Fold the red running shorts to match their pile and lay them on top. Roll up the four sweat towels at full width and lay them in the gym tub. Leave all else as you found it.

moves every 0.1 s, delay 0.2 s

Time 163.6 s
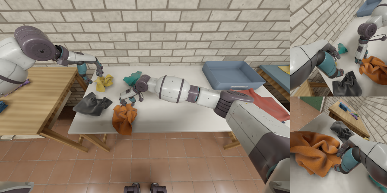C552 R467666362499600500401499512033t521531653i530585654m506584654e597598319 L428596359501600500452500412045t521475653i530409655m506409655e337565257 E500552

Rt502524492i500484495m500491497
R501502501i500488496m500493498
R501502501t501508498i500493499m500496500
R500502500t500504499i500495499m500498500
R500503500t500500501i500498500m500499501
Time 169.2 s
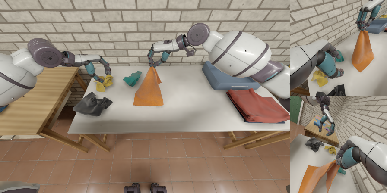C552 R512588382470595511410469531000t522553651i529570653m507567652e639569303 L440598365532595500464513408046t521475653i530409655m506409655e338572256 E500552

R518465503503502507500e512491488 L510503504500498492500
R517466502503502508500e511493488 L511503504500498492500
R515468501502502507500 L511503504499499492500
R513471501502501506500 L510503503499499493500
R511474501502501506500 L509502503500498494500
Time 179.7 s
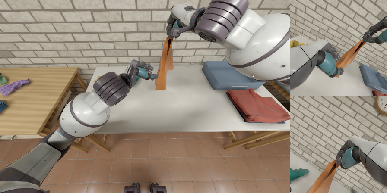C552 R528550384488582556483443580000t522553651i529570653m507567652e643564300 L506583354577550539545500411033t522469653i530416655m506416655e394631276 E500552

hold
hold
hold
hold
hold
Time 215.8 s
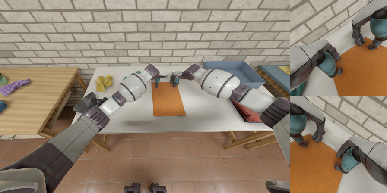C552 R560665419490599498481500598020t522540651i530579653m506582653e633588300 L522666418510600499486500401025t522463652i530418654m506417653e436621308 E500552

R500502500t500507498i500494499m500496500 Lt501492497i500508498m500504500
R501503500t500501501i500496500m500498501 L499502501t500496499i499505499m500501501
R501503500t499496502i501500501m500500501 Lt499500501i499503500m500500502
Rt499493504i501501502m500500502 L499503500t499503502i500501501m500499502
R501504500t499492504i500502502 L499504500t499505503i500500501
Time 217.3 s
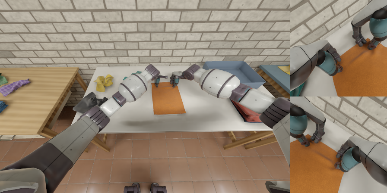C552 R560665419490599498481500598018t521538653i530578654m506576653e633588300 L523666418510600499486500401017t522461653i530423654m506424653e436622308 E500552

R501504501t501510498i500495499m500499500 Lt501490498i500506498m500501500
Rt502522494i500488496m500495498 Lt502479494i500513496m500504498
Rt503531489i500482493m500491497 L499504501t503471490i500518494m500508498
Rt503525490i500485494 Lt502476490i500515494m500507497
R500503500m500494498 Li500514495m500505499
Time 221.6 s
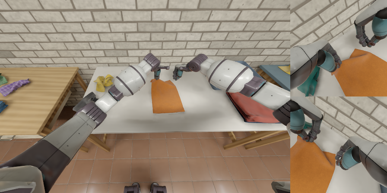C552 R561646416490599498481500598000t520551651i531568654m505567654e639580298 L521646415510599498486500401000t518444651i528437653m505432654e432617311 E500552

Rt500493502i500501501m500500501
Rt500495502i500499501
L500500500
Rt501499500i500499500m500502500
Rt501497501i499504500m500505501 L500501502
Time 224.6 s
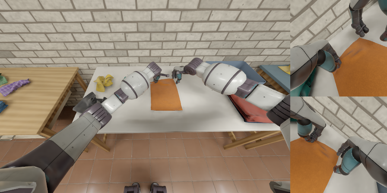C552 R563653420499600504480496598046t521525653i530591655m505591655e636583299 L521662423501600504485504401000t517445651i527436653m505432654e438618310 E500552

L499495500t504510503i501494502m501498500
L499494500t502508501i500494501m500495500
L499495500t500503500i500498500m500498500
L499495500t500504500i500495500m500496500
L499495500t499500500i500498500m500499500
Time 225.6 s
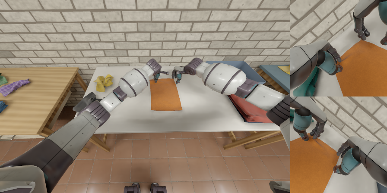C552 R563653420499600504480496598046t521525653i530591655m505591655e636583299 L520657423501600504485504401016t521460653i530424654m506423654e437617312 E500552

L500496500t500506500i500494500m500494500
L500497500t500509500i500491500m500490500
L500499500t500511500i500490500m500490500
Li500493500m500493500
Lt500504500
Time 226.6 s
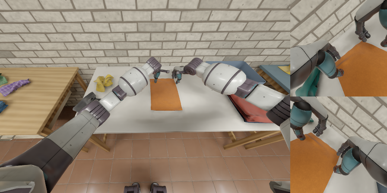C552 R563653420499600504480496598046t521525653i530591655m505591655e636583300 L520654424501600504485504401046t521475653i530409655m506409654e436616312 E500552

R493506513 L496503507
R494507513500500499500 L497505507
R495508512 L497507507
R494510510 L497508506
R496512508500500500500 L498510504
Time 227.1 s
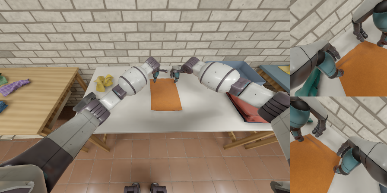C552 R560656427500600503480497598046t521525653i530591655m505591655e629585305 L518656427501600504485504401046t521475653i530409655m506409654e437615313 E500552

R497514505 L499513503500500500500
R499514502e496503503 L500513501
R500513501 L500512500
R500509500 L500509500
R500507499 L500506500
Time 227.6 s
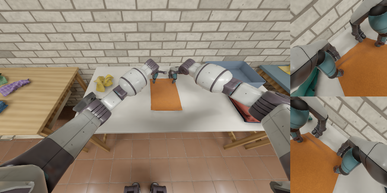C552 R558662430500600503480497598046t521525653i530591655m505591655e625587307 L517662429501600503485503401046t521475653i530409655m506409654e438615313 E500552

R500504500 L500505500
hold
hold
hold
hold
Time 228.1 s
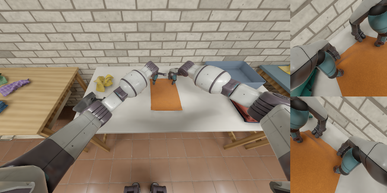C552 R558665430500600503480497598046t521525653i530591655m505591655e625588307 L517665429501600504485504401046t521475653i530409655m506409654e439616312 E500552

R500501500t501500500
R500502500 L500502500
R500503500 L500504500
R500504500 L500505500t501500500
L500505500
R500504500i499501500
Ri500499500m501499500 L500505501t501499500
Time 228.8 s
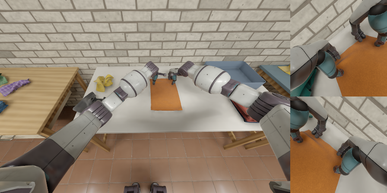C552 R558665430500600503480497598046t521525653i530591655m505591655e624589308 L517666429501600503485503401045t521475653i530409655m506409654e439617312 E500552

R500505501t501507499i500494499m501497499 Lt501492499i500505499m500502499
Rt502514498i500489498m500495499 Lt502484497i500510498m500505499
R500504501t502519496i500487497m500493498 Lt502478495i500513497m500507498
Rt502525494i500484496m500491498 Lt503474493i500516496m500509498
Rt501516496i500489498 Lt502483496i500511498m500508499
R501502500t500505500i500496500m500496500 Lt500495500i500505500
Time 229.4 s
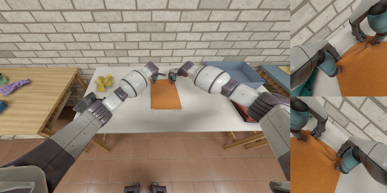C552 R558666430500600503480497598022t522540650i530579652m506585653e624589308 L517666429501600503485503401019t523457650i530420652m506415653e439617312 E500552

R501502499t499496502i500501501m500498501 L499502500t499504502i500500501m500502501
R501503500t499493503i500502501 L499503500t499505502i500499501
R501504500t499493503i500502502 Lt499507502m500500501
Rt499493503i500503502m500499501 L500504500t499507503i500498502
R501505500 L500505500t499507503i500497502m500499502
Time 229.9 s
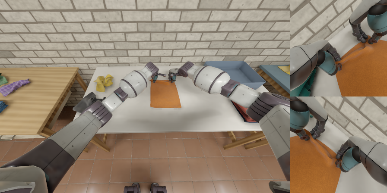C552 R558666430499600504480496598010t522546650i530574652m506579653e624589307 L517666429501600504485504401009t523452649i530425652m506421652e439617312 E500552

Ri500502501m500499501 Lt499507502
Rt500496501 Lt499506502m500500501
Rt500495501 L499506501
Rt500492502i500505501m500502501 Lt499508502i500496501m500498501
Rt500490502i500508501m500505501 Lt499511502i500493501m500495501
R501505500t500489502i500509501m500506501 L499505500t499512502i500493501
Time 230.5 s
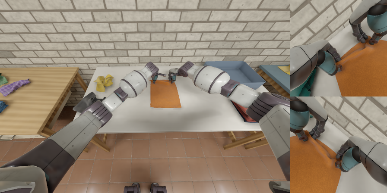C552 R558666431499600504480496598013t522543652i530575654m506578654e624589308 L517666429501600504485504401014t522456651i530423654m506421654e439617312 E500552

Rt500489501i500508500m500506500 Lt500513501i500493500m500495500
Rt500489501i500506500m500505500 L500505501t500512502m500496500
R501505500t499490501 Lt500511502i500496500
Rt499491501m500503500 Lt500510502
Rt500499501i500498500m500498500 L499505500t500501501i500503500m500502500
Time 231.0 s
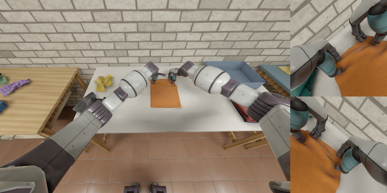C552 R558665430500600504480496598030t522534652i530585654m506585654e624589308 L517666429501600504485504401030t521466652i530415654m506415654e439617312 E500552

Rt500501501i500497500m500496500 Lt501495500i500503500m500501500
Ri500496500 Lt502484497i500510498m500505499
R501505500t501509498i500495499m500498499 Lt503473492i500516495m500508497
Rt502520495i500488497m500494498 Lt502478493i500514496m500508498
Rt502523493i500486496m500493498 Lt500492498i500505499
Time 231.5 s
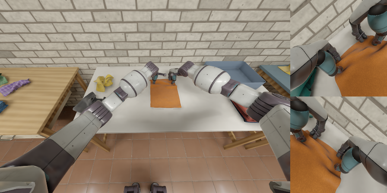C552 R558665430500600503480497598028t521534653i530582654m506582654e624589308 L517666429501600503485503401011t523453650i530424652m506420653e439617312 E500552

Rt501514496i500491498m500495499 Lt499501501i500500501m500500501
R500503500t500502500i500498500 L500503500t499503501i500499501
Rt500497502i500501501m500500501 L500504500t499505502i500498501m500499501
R500504500t499495502i500502501 L500505500t499506502m500499501
R500505500t499494502i500502501 Lt499506502i500497501
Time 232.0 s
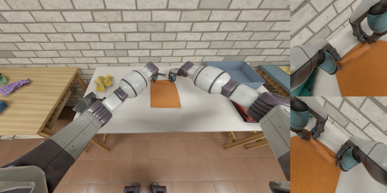C552 R558666430500600504480496598005t523550649i530573652m506577653e624589307 L517666429501600504485504401006t523451650i530425653m506423653e439617312 E500552

R501506500i500502501 L499506500t499506502m500499501
Rt499495502i500503501 Lt499506502i500497501
Rt499494502m500501501 Lt499506502
Ri500503501 Lt499506502m500499501
Rt500493502i500503501m500502501 Lt499508502i500498501m500498501
Rt500494502i500504501 L500506501i500500501m500500501
Rt500493502i500502501m500501501 Lt499509502
Rt500496502i500500501m500498501 Lt500504502m500502501
R501506500t500501500i500499500m500499500 L499506500t500500501i500502500m500501500
Rt501512496i500492497m500496498 L499505500t501490498i500508498m500503499
R501506500t502522492i499486495m500492497 Lt502482493i499514495m500507497
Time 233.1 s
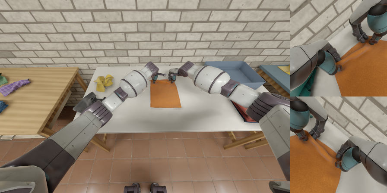C552 R558665431499600504480496598013t522544652i530577654m506577654e624589308 L517666430501600504485504401013t521456652i530423654m506423654e440617312 E500552

R500505500t503525490i499484494m500491496 Lt503478491i499515494m500508497
Rt503522491i499486495 Lt502482493
Rt503522491i500486495m501493497 Lt503478491i500515495m500506498
L499505500t503477490i500516494m501506498
Rt503522490i500485494m500492497 Lt503476490i500517494m501507498
R501506500t503523490i500484494m500491497 Li499517493m501507497
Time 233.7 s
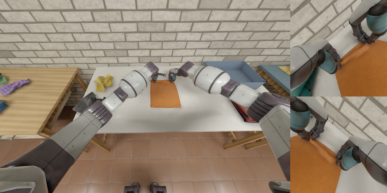C552 R558665430499600504480496598001t522551650i529572653m506573653e624589307 L517666429501600504485504401001t522450651i530429653m506428653e439617312 E500552

L500506501t503475489i499518493m500508497
hold
Ri499484494
Rt502524490m500491497
Lt503474489
Ri499483493
Rt503525489i499482493m501491496 Li500519493
R501504500 L499504500m501508497
R501500499 L499500499
R501495498 L499494498t503473488
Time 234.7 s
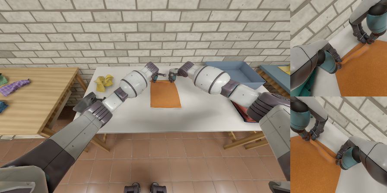C552 R558665430499600504480496598000t522552651i530571653m505572653e624589308 L517666429501600504485504401000t522450651i529429654m506429653e439617312 E500552

R501488497m501491496 L500486497i499519492m500509496
R500479496 L500478496
R500474495 L500473495
R500470495 L500470494i500520492
R500467495e510483499 L500467494
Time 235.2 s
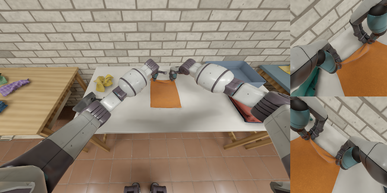C552 R558658428500600504480496598000t522552651i530571653m506571653e627587306 L517658427501600504486504401000t521450652i528429654m506430653e437617312 E500552

R500463495 L500464495
R500462495 L500462495e495486510
R499463494 L500462495
R500461495 L500461495
R501462496 L500461495
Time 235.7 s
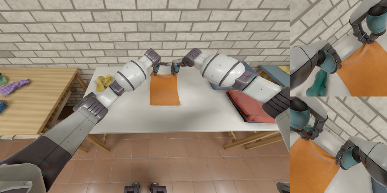C552 R558639426500600504480496598000t522552651i530571653m506570653e632579305 L517639424501600504485504401000t521450652i528429654m506430653e434612315 E500552

R500461497 L501461496
R500462497e505482502 L501462497
R500461497e505481503 L500461498
R500460499e503482504 L500461499
R499462501 L500462501
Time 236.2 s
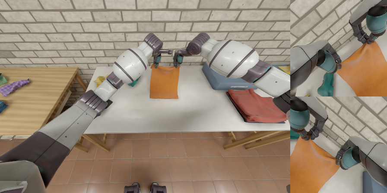C552 R558618423500600504480496598000t522552651i530571653m506570653e636571305 L517618422501600504486504401000t521450652i528429654m506430653e434606320 E500552

R500461505 L500461505
R500462508 L500461508e506474514
R500464512 L500465512499500501500e507472514
R500467518 L500467518e510472514
R500483521 L501482520
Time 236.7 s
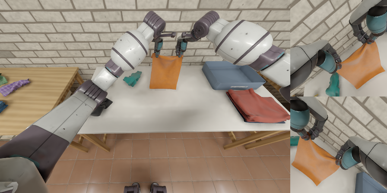C552 R558594426499600504480496598000t522552651i530571653m506570653e634561310 L517594425500600503485503401000t521450652i528429654m506430653e437592328 E500552

R499504520 L500504520
R500521509 L499521509
R500527490 L500527490
R501526474 L500527475
R501525468e519509479 L500526468
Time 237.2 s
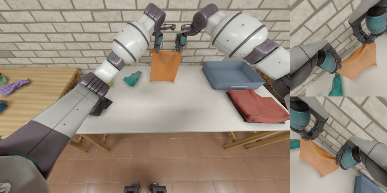C552 R558595432500600502480497598000t522552651i530571653m506570653e630560313 L517595431500600502485502401000t521450652i528429654m506430653e440588329 E500552

R501527469e518508480 L500527469
R500529471e516509480 L500529471
R500531472 L499530472
R501527472 L500527472
R500527470 L500528470e487521483
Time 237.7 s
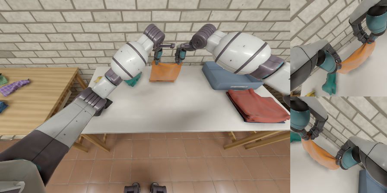C552 R558610417500600504480496598000t522552651i530571653m506570653e639566304 L517610416500600504485504401000t521450652i528429654m506430653e433603322 E500552

R500526469 L500527470e487520483
R501526470 L500525470e489520483
R500527470 L500527470e490521481
R500528470 L500528470e490520480
R501525470 L500525470e490518480
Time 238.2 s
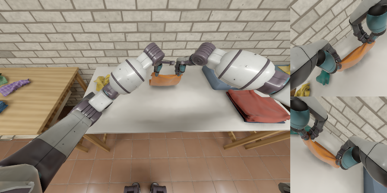C552 R559624401500600504480496598000t522552651i530571653m506570653e647571293 L518624400500600504485504401000t521450652i528429654m506430653e427614312 E500552

R501526469 L499526470e490518480
R500526469 L500527469e490518480
R500526470 L500526470
R501526470 L500525470
R501525471m500491497 L500524471
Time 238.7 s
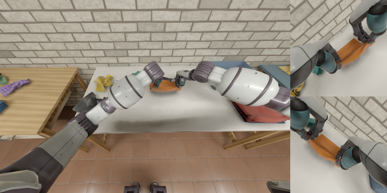C552 R559638384500600504480496598000t522552651i530571653m506570653e652574283 L518638383500600504485504401000t521450652i528429654m506430653e422625301 E500552

R500521474 L500522474
R500517478i500482493 L500518478
R500515481t503526488m501492496e505499491 L500515482
R500512485i499482493 L499512486
R501509490m500494497 L499509489
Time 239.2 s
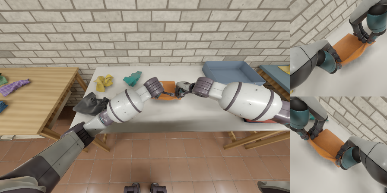C552 R560650370500600504480496598000t523552651i531570653m506569654e656577274 L518650369500600503485503401000t521450652i528429654m506430653e418632290 E500552

R500506494t504520491i498484493 L500505493e496501496
Rt501490504i500503502m499504503 L501502497e497499500
Rt501494504i500500502m500501503
Ri501498501m500499502
Ri500495500 L500500501
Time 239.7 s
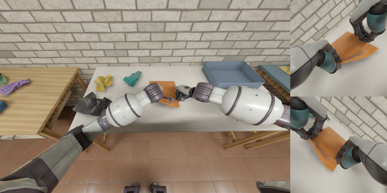C552 R560653366500600503480497598000t521555651i529570654m506566653e657577271 L518653365500600503485503401000t521450652i528429654m506430653e416634287 E500552

R500500500t501506498i500494498m500498499 L500500500
R501499500500500501500t501505498i500496498m500500499 L500501498502500500500
R503497499499500502500t500502499i500498499m500501500 L500503495505500499500
R505494499499500503500t500495501i500502500m500505501 L500506492508500498500
R507492499498500505500t500496501i500501500m500503501 L499508489511500498500
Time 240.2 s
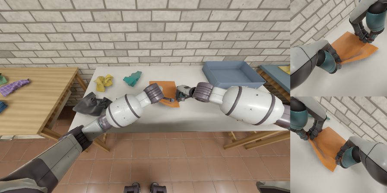C552 R560653366499600503480497598000t521553653i530567654m506565653e658577271 L518654365500600505485505401000t521450652i528429654m506430653e416634286 E500552

R508491498498500506500t500494500i500504500m500505500 L499509487513500498500
R509491498498500506500t500498500i500501500m500501500 L500509487514500497500
R508491499498499506500t500496500i500503500m500503500 L500510487514500497500
R508491500498499505500t500498500i500501500m500501500 L500510488513500497500e487507477
R507492500498500505500t500495500i500504500m500504500 L500508490511500498500
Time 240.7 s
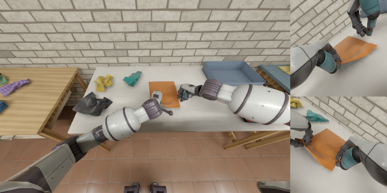C552 R564648365488599499480499598003t521546653i530570654m506570654e662571266 L518658359504596529486530406000t521450651i528429654m506430653e409640273 E500552

R506494499498501504500t500493500i500507500m500507500 L499507493509500498500
Ri500507500m500507500 L500505495505500499500t504473488
R501499500 L500502498
hold
hold
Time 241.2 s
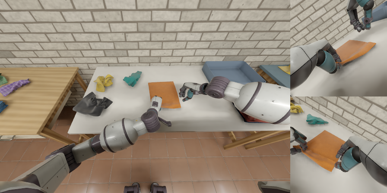C552 R566645365483599497480500598018t521539653i530577654m506577654e663568264 L519661356506591542487542410000t521450651i528429654m506430653e406642266 E500552

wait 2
L500499499t504475490i501519493m501508497
L500499498t503479492i501517494m501506498
L500499497t502485494i501513495m500505498
L500498497t501497499i501505498m500501500
L500498497t500507501i500498500m500496501
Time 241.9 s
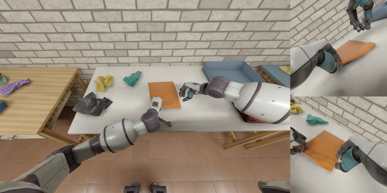C552 R566645365483599497480500598019t521539653i530578654m506578654e663568264 L519661356506591541487542410000t522450652i529429655m506430654e406642266 E500552

L500498497i500499500m500498500
Lt499510501i500495500m500494500
L500499498t499504501i500498500m500498500
L500499497t500505500i500495500m500496500
L500498497t500501500i500498500m500499500
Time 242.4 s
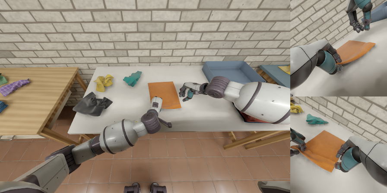C552 R566645365483599497480500598019t521539653i530578654m506578654e663568264 L519660354506591541487542410010t521457653i530427654m506427654e406642265 E500552

L500498498t500504500i500495500m500496500
L500499498m500496500
Lt500503500
L500500499
hold
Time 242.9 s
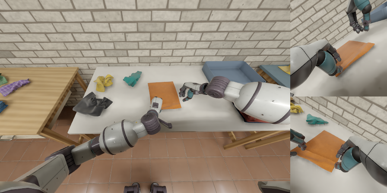C552 R566645365483599497480500598019t521539653i530578654m506578654e663568264 L519659353506591541487542410021t521463653i530421654m506421654e406643264 E500552

hold
R504497499499500504500t500498500i500501500m500502500 L499497496t500501500i500499500m500499500
R509493498499500507500 L499493492498500500500t500502500i500498500
R514488498498501511500t500495500i500504500m500504500 L498488488496500500500t500503500i500497500m500497500e498498503
R517486497498502514500t501498500i500502500m500501500 L497486486496500501500t501502500i500499500m500499500e498498504
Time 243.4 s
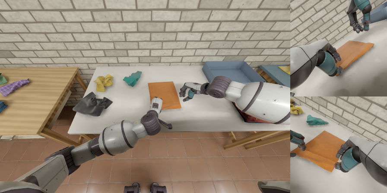C552 R567644365480598496480500598021t521538653i530579654m506579654e664567263 L519658352506591541487542410025t521464653i530419655m506419654e406643264 E500552

R518487498498502515500t501496500i500504500m500504500 L496485489495500500500t501504500i500496500m500496500e499498504
R516489499498502514500t500498500i500502500m500501500 L497485494494500497500t500502500i500499500m500498500e499498504
R514490500498502511500t500495500i500505500m500505500 L496484499494500493500t500504500i500496500m500496500e495497502
R513491499499503508500t500498500i500501500m500501500 L494485502493499489500t500501500i500499500m500499500e490496498
R512491498499503507500t500496500i500504500m500504500 L491485504492499486500t500503500i500497500m500497500
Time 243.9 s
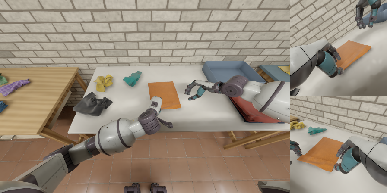C552 R574637364457590493484500599030t521533653i530583654m506583654e668560254 L517650346509594533488534407033t521469653i530416655m506415654e404642265 E500552

R511491498499502507500t500499500i500501500m500501500 L489485505492500486500t500501500m500499500
R511493498499502506500t500496500i500504500m500504500 L487486506493500486500t500503500i500497500m500497500
R511493499500503506500t500498500i500501500m500502500 L485485508493499486500t500502500i500499500m500499500
R510494499500503507500t500496500i500504500m500504500 L483486509493499486500t500504500i500497500m500497500
R510494499499503507500t500498500i500501500m500501500 L481486510493500486500t500502500i500499500m500499500
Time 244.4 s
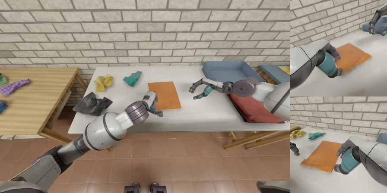C552 R580633363446584494488500599039t521529653i530588654m505588654e671555248 L513643348533592521496523403039t521472653i530412655m506412654e397639263 E500552

R509494499499502506500t500497500i500503500m500503500 L479486512493500486500t500503500i500497500m500497500
R508495500500502506500m500501500 L477486514493500486500t500501500i500499500
R507497500500503507500t500497500i500503500m500503500 L476486516493499486500t500503500i500497500m500497500e473484497
R507498500499503507500t500498500i500501500m500501500 L475487517493499486500t500501500i500499500m500499500e474483497
R505499500499502505500t500497500i500502500m500503500 L478489515494500488500t500503500i500497500m500498500
